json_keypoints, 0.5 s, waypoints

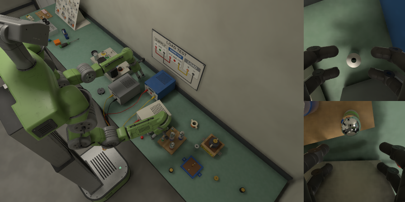R 433 -300 42, 3 15 -99, -99 17 0, 77, tips 18 -46 147, 18 47 147, -18 46 147, -18 -46 147. L 662 147 87, 32 -12 -94, -34 -94 0, 44, tips 18 30 130, 18 -30 130, -18 -30 130, -18 30 130. Base. Camera 33 -676 1245, 37 41 -83, 74 -67 0
{"right": {"points": [429.8, -318.4, 160.7, 480.5, -308.2, 42.1, 385.0, -292.0, 42.1], "thumb": [18.2, -46.2, 146.7], "index": [18.4, 46.6, 146.9], "middle": [-18.4, 46.5, 146.7], "ring": [-18.4, -46.2, 147.1]}, "left": {"points": [623.0, 161.2, 199.3, 651.0, 117.3, 86.6, 672.4, 177.1, 86.5], "thumb": [18.4, 29.9, 130.4], "index": [18.4, -29.7, 130.4], "middle": [-18.4, -30.3, 130.2], "ring": [-18.4, 29.5, 130.3]}, "base": [0.0, 0.0, 0.000]}

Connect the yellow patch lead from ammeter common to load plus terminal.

{"right": {"points": [434.1, -293.3, 160.8, 485.0, -283.2, 42.3, 389.7, -267.0, 42.2], "thumb": [18.2, -46.2, 146.8], "index": [18.4, 46.3, 146.9], "middle": [-18.4, 47.0, 146.8], "ring": [-18.4, -46.6, 147.2]}, "left": {"points": [622.7, 159.1, 199.7, 650.7, 115.5, 86.9, 672.2, 175.2, 87.0], "thumb": [18.5, 30.3, 130.2], "index": [18.4, -30.0, 130.3], "middle": [-18.4, -30.3, 130.1], "ring": [-18.4, 29.4, 130.4]}, "base": [-0.1, -0.4, -0.002]}
